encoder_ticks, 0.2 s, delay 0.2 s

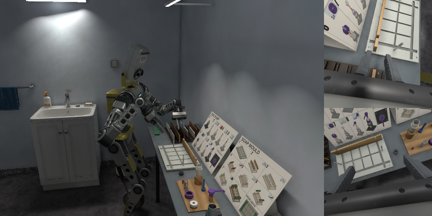R joints -13 58 50 138 -99 97 13, 342 -365 1079, 62 14 -77, 23 -97 0, 110. L joints 35 26 -40 114 -122 79 -14, 428 7 936, 23 -63 -74, -94 -34 0, 30. Torso joints 422. Base. Camera 572 -1724 1620, -16 94 -29, 99 17 0
1904,2712,2621,3623,919,3154,2196,110,2447,2341,1589,3349,662,2941,1889,30,422,0,0,2048

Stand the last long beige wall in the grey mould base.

1904,2712,2621,3623,918,3154,2196,110,2326,2548,1714,3466,801,2907,1818,30,422,0,0,2048
